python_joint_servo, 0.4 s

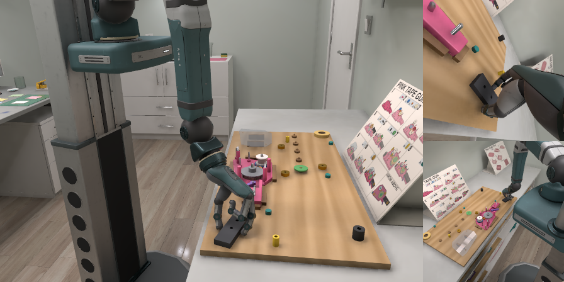R joints 26 73 106 -40 -33, 514 -232 31, -1 -36 -93, 100 -1 0, 28, tips 14 17 124, 16 76 125, 7 44 64. Torso joints 836. Base. Camera 771 -843 493, -41 84 -36, 90 43 -3
arm.servo_j([0.462, 1.268, 1.846, -0.701, -0.576])
arm.gripper.move(0.028)
arm.move_thumb(0.014, 0.017, 0.124)
arm.move_index(0.016, 0.076, 0.125)
arm.move_middle(0.007, 0.044, 0.064)
torso.move(0.836)
base.move(0.000, 0.000, 0.000)

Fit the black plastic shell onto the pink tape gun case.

arm.servo_j([0.461, 1.267, 1.847, -0.697, -0.563])
arm.gripper.move(0.026)
arm.move_thumb(0.015, 0.020, 0.124)
arm.move_index(0.015, 0.073, 0.125)
arm.move_middle(0.006, 0.044, 0.072)
